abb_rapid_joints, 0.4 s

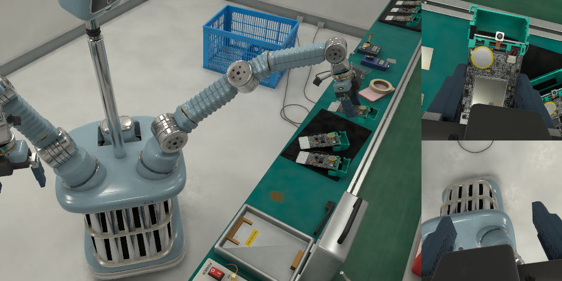R joints -21 9 2 71 -20 108 19, 424 -202 170, 0 0 -100, 0 -100 0, 94. L joints -75 -31 -104 35 -43 83 -16, 223 831 89, 34 36 -87, 73 -68 0, 59. Torso joints 251. Camera 1104 127 894, -70 16 -69, 21 98 1
T_ROB_R: MoveAbsJ [-21.4,9.0,2.0,70.6,-19.6,107.6,18.6], vmax, fine, tool0;
T_ROB_R: g_MoveTo 94.0;
T_ROB_L: MoveAbsJ [-75.2,-31.1,-103.6,35.2,-42.8,82.7,-16.4], vmax, fine, tool0;
T_ROB_L: g_MoveTo 59.1;
Set_torso [250.9];

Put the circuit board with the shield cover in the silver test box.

T_ROB_R: MoveAbsJ [-21.4,9.0,2.0,70.6,-19.5,107.6,18.6], vmax, fine, tool0;
T_ROB_L: MoveAbsJ [-70.9,-28.6,-101.5,41.6,-40.7,80.3,-13.4], vmax, fine, tool0;
T_ROB_L: g_MoveTo 49.3;
